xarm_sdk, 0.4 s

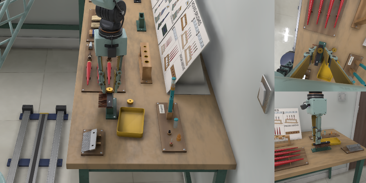R 617 -446 90, 0 0 -100, 9 -100 0, 34. Base. Camera -917 -413 1136, 82 -8 -57, -6 -100 5
arm.set_servo_cartesian([616.5, -446.0, 89.9, 180.0, 0.2, 5.4])
arm.set_gripper_position(162)
base.move(0.0, 0.0, 0.0)

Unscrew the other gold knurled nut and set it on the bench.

arm.set_servo_cartesian([616.5, -446.1, 89.6, 180.0, 0.2, 4.3])
arm.set_gripper_position(71)
